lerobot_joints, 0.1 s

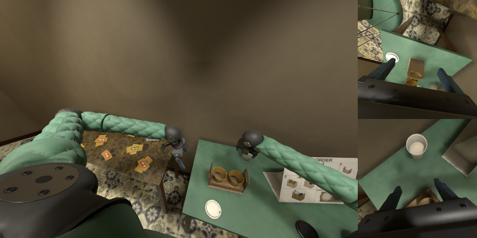R joints 60 39 -80 110 -137 89 82, 748 -120 223, 35 -13 -93, -22 -97 5, 84. L joints 55 65 -81 134 65 -64 -7, 524 206 234, 9 -32 -94, 96 27 0, 110. Torso joints 924. Base. Camera 140 43 875, 69 36 -63, 47 -89 0
{"right_j1.pos": 60.4, "right_j2.pos": 38.7, "right_j3.pos": -79.8, "right_j4.pos": 110.4, "right_j5.pos": -136.6, "right_j6.pos": 89.3, "right_j7.pos": 82.3, "right_grip.pos": 77, "left_j1.pos": 54.7, "left_j2.pos": 65.5, "left_j3.pos": -81.1, "left_j4.pos": 133.7, "left_j5.pos": 65.1, "left_j6.pos": -63.5, "left_j7.pos": -6.6, "left_grip.pos": 100, "t1.pos": 924.4, "forward.pos": 0.0, "left.pos": 0.0, "turn_left.pos": 0.0}

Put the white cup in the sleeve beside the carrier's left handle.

{"right_j1.pos": 61.1, "right_j2.pos": 39.9, "right_j3.pos": -79.3, "right_j4.pos": 106.2, "right_j5.pos": -137.2, "right_j6.pos": 82.9, "right_j7.pos": 75.1, "right_grip.pos": 86, "left_j1.pos": 54.7, "left_j2.pos": 65.5, "left_j3.pos": -81.1, "left_j4.pos": 133.7, "left_j5.pos": 65.1, "left_j6.pos": -63.5, "left_j7.pos": -6.6, "left_grip.pos": 100, "t1.pos": 924.4, "forward.pos": 0.0, "left.pos": 0.1, "turn_left.pos": 0.0}
